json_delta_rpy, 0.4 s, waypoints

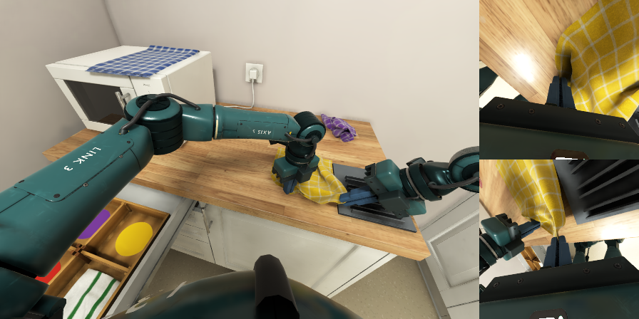R 400 -209 226, 23 54 -81, -32 -74 -59, 3. L 464 -86 165, 1 0 -100, 53 -85 0, 3. Base. Head 8 42. Camera 112 12 584, 73 10 -67, 14 -99 0

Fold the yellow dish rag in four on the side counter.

{"right": {"position": {"x": 2.2, "y": 8.4, "z": 9.1}, "rotation": {"roll": -3.5, "pitch": 1.4, "yaw": 0.9}, "grip": 0.05}, "left": {"position": {"x": -1.7, "y": 29.7, "z": 39.6}, "rotation": {"roll": 0.4, "pitch": 0.0, "yaw": -7.4}, "grip": 0.05}, "base": {"forward": 0.3, "left": -0.2, "turn_left": 0.0}, "head": {"pan": 0.1, "tilt": -0.1}}
